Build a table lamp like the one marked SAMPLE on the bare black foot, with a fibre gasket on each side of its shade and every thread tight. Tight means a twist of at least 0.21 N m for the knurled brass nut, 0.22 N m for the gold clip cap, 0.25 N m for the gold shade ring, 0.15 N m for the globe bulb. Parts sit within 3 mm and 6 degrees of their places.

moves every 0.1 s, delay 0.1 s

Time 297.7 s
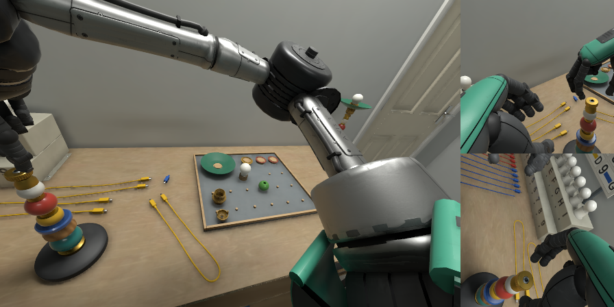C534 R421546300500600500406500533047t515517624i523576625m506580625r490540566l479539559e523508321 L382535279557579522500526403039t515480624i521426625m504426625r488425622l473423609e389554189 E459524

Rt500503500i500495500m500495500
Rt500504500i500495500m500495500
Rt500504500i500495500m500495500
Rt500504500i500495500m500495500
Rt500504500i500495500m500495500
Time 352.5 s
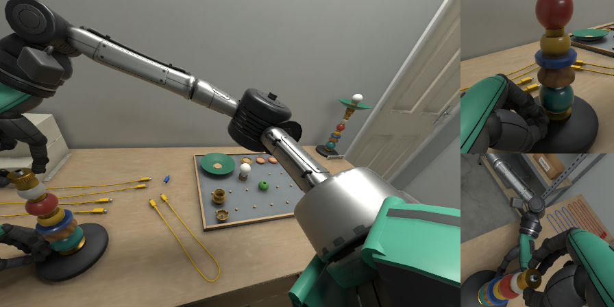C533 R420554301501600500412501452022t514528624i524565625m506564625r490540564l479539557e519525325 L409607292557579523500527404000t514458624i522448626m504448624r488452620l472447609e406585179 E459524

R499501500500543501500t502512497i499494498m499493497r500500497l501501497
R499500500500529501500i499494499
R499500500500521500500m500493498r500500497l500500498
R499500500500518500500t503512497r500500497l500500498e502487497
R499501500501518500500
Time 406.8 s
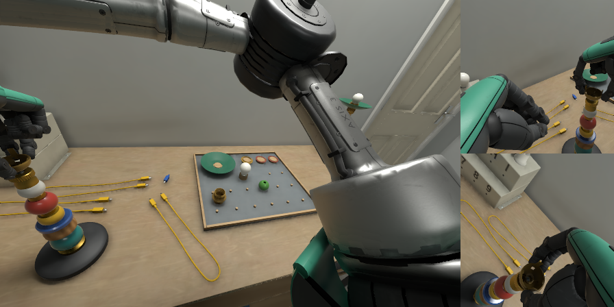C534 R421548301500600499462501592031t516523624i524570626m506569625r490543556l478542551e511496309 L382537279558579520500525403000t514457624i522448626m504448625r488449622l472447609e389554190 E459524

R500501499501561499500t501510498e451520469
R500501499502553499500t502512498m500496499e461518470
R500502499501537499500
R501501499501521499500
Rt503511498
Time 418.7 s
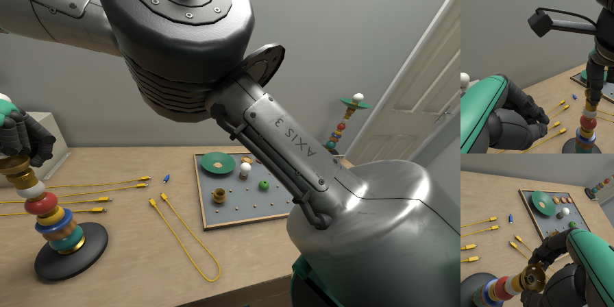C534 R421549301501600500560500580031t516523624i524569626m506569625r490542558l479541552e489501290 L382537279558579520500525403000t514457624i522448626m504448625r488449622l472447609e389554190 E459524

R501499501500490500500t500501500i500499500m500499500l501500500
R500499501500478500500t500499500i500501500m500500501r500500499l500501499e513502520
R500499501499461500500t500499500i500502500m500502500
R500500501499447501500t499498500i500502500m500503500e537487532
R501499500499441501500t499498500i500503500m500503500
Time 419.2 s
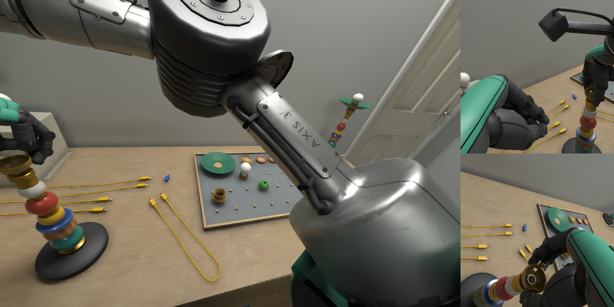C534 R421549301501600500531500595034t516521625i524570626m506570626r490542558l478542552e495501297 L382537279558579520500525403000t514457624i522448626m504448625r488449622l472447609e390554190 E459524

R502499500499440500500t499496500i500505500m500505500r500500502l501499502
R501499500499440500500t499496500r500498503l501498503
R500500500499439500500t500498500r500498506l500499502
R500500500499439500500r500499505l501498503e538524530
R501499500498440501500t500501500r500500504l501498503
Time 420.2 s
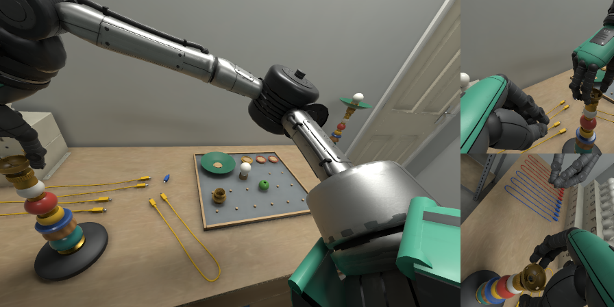C534 R421549301501600501404502474043t515518625i524576626m506576625r490540566l479538558e523517324 L382537279558579520500525403000t514457624i522448626m504448625r488449622l472447609e389554190 E459524

R499500500498443500500
R499499500498451501500
R500500499498466500500
R501499499499482499500l500501501
R501499499
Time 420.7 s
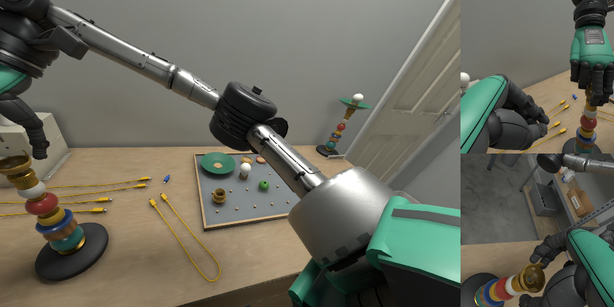C534 R421549301500600500459500409043t515518625i524576626m506576625r490540566l479538559e506525318 L382537280558579520500525403000t514457624i522448626m504448625r488449622l472447609e390554190 E459524

R501500499501499500500
R500500500
hold
Rt500506500i500493500m500495500
hold
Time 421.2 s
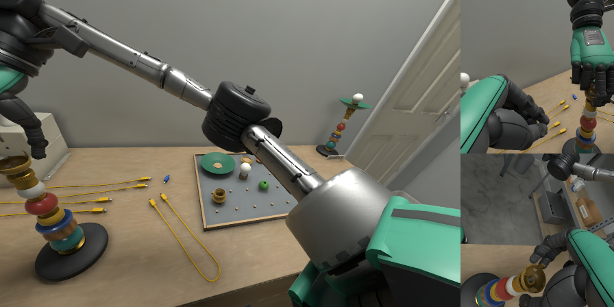C534 R421549301500600500464500407043t515518625i524576626m506576625r490540566l479539560e504524317 L382537280558579520500525403000t514457624i522448626m504448625r488449622l472447609e389554190 E459524

R500499500500504500500m500495500
R500499500500512500500t500503499i499497499m500499499e512497507
R500500500500526500500t500508498i499495498m500498499r500500498l500500498
R501500500501544500500t501511498i499494499m500497499r500500497l501500497
R501500500501555501500t502511498i499494499m500496499e544486517
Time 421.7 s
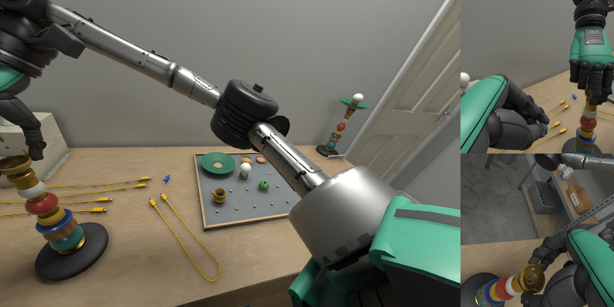C534 R420549301501600501440501420032t514523624i524570625m506571625r490540565l479539559e513523322 L382537280558579520500525403000t514457624i522448626m504448625r488449622l472447609e390554190 E459524

R501500499500557501500t502512498i499493499r500500497l501501497
R500500499500551501500t502510498i499493498r500500497
R500500499500537501500t503509498l500500498e514478499
R500500499500524501500t503508498i499495498m500498499r500500497l500500498
R500500500500519500500i499495499l500500498
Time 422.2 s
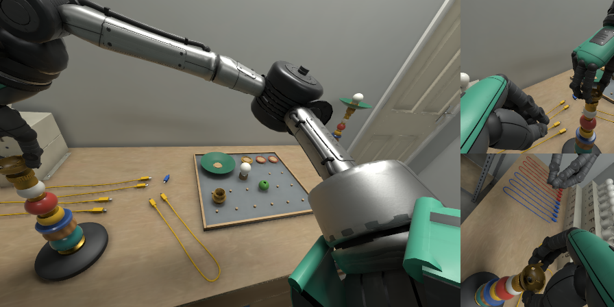C534 R421549301500600500401500489031t514524624i524569625m507570625r490540561l479540555e525514324 L382537279558579520500525403000t514457624i522448626m504448625r488449622l472447609e389554190 E459524

R500500500500518500500t504509498r500501497l500501498
R500500500501518500500t504512498i499494499m499496499l500501498
R499500500501517500500t504513498i499493499l500501498
R499501499500525499500t503514497i499491498m500495499r499501499e492483490
R500501499500542499500r499501499l500501499
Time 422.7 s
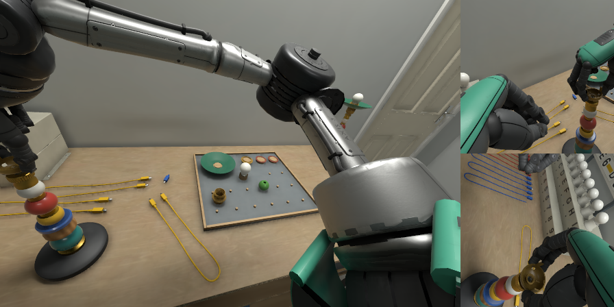C534 R420549301500600500403500526031t515524624i524569625m506569624r491541557l478541552e524506321 L382537279558579520500525403000t514457624i522448626m504448625r488449622l472447609e389554190 E459524

R500501499501555500500t503512497i499493498m500496499
R500501500501560500500t503511498i498493499m500497499r500501499e463475468
R500501500501561500500t503510498i498494499
R499501500501561500500r500501499
R499501500501561499500
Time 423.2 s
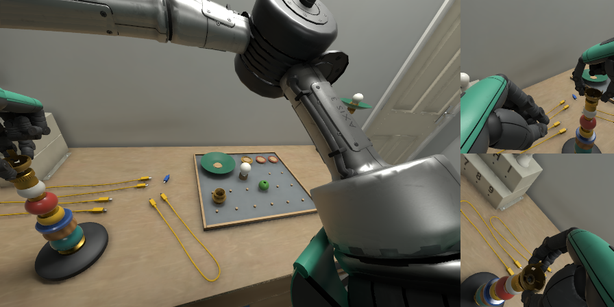C534 R421549301499600499471500596031t515523624i524569626m506569624r490542556l478542551e506496305 L382537280558579520500525403000t514457624i522448626m504448625r488449622l472447609e389554190 E459524

R499500500501561499500e452519468
R500501499501553499500e459520471
R500502499500538499500
R500501500500522499500
R500501500500510499500
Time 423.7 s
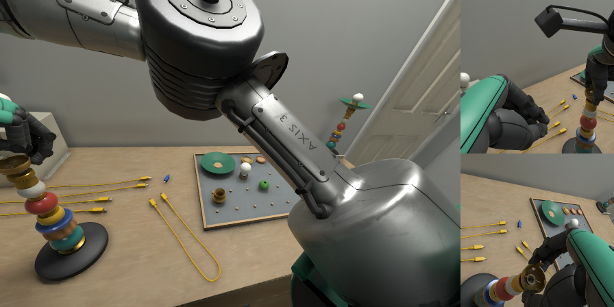C534 R421549301500600500557500582031t514523624i523569625m506570624r490543556l478542551e489501291 L382537279558579520500525403000t514457624i522448626m504448625r488449622l472447609e389554190 E459524

hold
hold
hold
R500501501499491500500t502505499i500497499m500498499
R500501501499480500500t500501500i500500501m500499500e512501519
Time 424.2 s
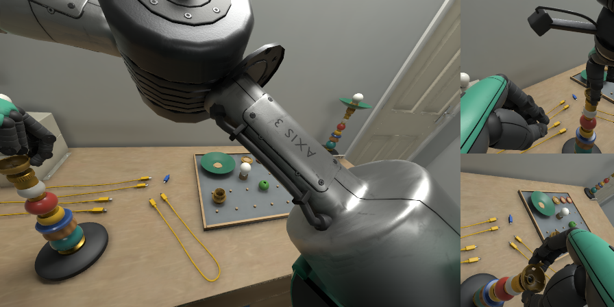C534 R420549301500600501561500579031t514523624i523569625m506570624r490543556l478542551e489501290 L382537280558579520500525403000t514457624i522448626m504448625r488449622l472447609e389554190 E459524

R500500502500463500500t500499500i500501500m500501500
R500500502500448500500t500499500i500502500m500502500e535490533
R501500501499441500500t500498500m500503500
R501499500499439500500t499498500i500503500m500504500
R501499500499439500500t499498500i500503500
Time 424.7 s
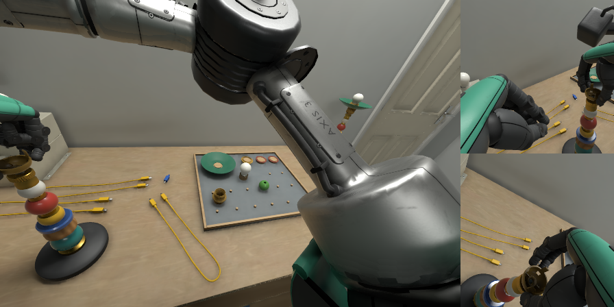C534 R420549301500600500493500600036t515520624i524571626m506571624r490543556l478542551e503498304 L382537280558579520500525403000t514457624i522448626m504448625r488449622l472447609e390554190 E459524

R501499499499439500500t499498500e543516534
R501499499499439500500t500499500i500503500r500499501l500499501
R500499499499439500500m500501501r500497503l500500503e530527525
R500499500499441500500r500498506l500499504
R500498501499444501500l501498506
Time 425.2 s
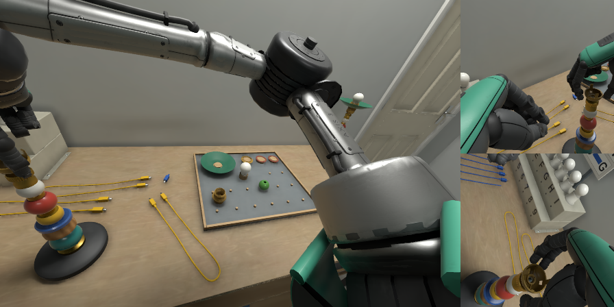C534 R421549300501600500407501538042t515518624i524576626m506575625r490541557l478542552e522507320 L382536279558579520500525403000t514457624i522448626m504448625r488449622l472447609e389554190 E459524

R500499501498445501500m500501500r500500503e498527508
R500499501498446501500r500500502l500499502
R499498500499445501500r500500502l500500502
R500499500499442500500r500500502e459516487
R500499500498448500500r500500502
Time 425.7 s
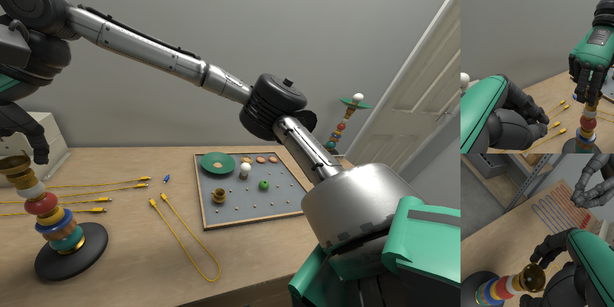C534 R420549301500600501418501442043t515518624i524576626m506576625r490540563l478540558e518522323 L382537279558579520500525403000t514457624i522448626m504448625r488449622l472447609e389554190 E459524

R500498499498463500500r500500502l501499501
R500500499499479500500
R501499500500491500500
R501500500
hold
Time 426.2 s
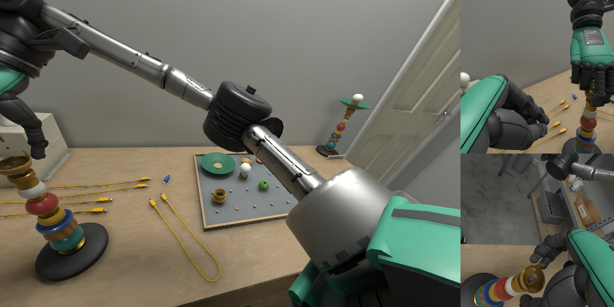C534 R420549301500600500464500407043t515518624i524576626m506576625r490540566l479539560e504524317 L382537280558579520500525403000t514457624i522448626m504448625r488449622l472447609e389555190 E459524

hold
Rt500503500i500496500m500497500
R500499499t500505500i500494500m500495500
Ri500494500
Rt500504500m500496500
Ri500498499m500499499
Rt501508499i500496499m500498499r500501498l500500498
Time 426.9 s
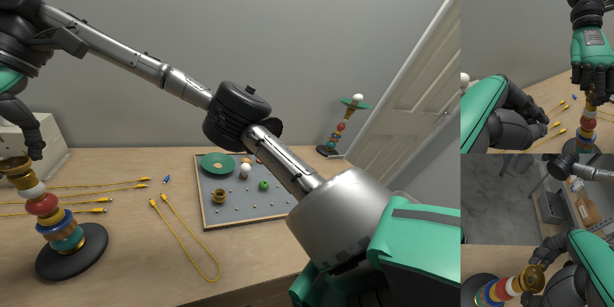C534 R420549301500600500464500407034t515522624i524570625m506571625r490540565l479539559e504524317 L382537280558579520500525403000t514457624i522448626m504448625r488449622l472447609e389555190 E459524

Rt501514497i499493498m500495498r500500497l501500497
hold
Rt501514497i499492499m500494499r500500497l501500497
Rr500500497
Rl500500497
Rt501508498i499495498m500497499r500500497
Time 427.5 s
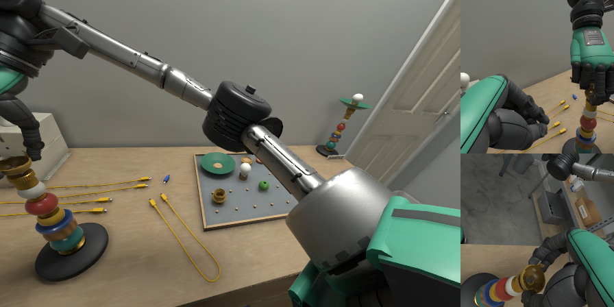C534 R420549301500600500464500407031t515523624i524569626m506569625r490540560l479539555e504524317 L382537280558579520500525403000t514457624i522448626m504448625r488449622l472447609e389555190 E459524

R501499500t501507499i499496499m500498500l500500498
Rt501506499m500499500r500501498l500501498
Rl500501499
R501499499m500498499r499502499l500501500
Rl500501500
hold
R501499500500502500500
R501499500500510500500t501507499i500496499
